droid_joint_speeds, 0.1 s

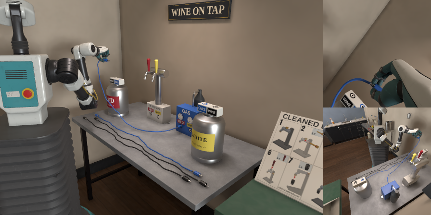R joints 46 10 135 -18 -102 10, 489 -341 1165, 58 -27 -77, 68 -37 64, 9, tips 16 36 123, 23 60 125, 6 62 124, -10 43 56, -22 42 51. Torso joints 282. Base. Camera -1148 -401 1363, 93 -19 -32, -20 -98 1

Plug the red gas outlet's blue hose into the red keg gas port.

[-0.26, 0.05, -0.17, -0.50, 0.54, 1.01, 1.00, 0.000, 0.000, 0.000, 0.000, 0.000, 0.000, 0.000, 0.000, 0.000, 0.000, 0.000, 0.000, 0.000, 0.000, 0.000, 0.000, 0.000, 0.000, 0.00]
